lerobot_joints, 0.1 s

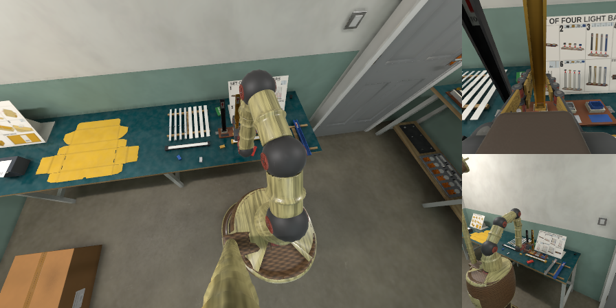R joints -6 43 29 114 6 -81 1, 680 42 893, 97 0 -26, 0 -100 0, 29. Torso joints 256. Base. Head -9 64. Camera 40 183 1726, 43 -7 -90, -15 -99 0
{"j1.pos": -6.2, "j2.pos": 42.9, "j3.pos": 28.9, "j4.pos": 113.7, "j5.pos": 6.0, "j6.pos": -81.0, "j7.pos": 0.8, "grip.pos": 22, "t1.pos": 256.0, "forward.pos": 0.0, "left.pos": 0.0, "turn_left.pos": 0.0, "pan.pos": -8.6, "tilt.pos": 64.2}

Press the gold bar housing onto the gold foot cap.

{"j1.pos": -6.2, "j2.pos": 43.4, "j3.pos": 29.1, "j4.pos": 113.3, "j5.pos": 6.1, "j6.pos": -81.3, "j7.pos": 0.9, "grip.pos": 15, "t1.pos": 256.0, "forward.pos": -0.2, "left.pos": 0.2, "turn_left.pos": 0.0, "pan.pos": -8.6, "tilt.pos": 64.2}
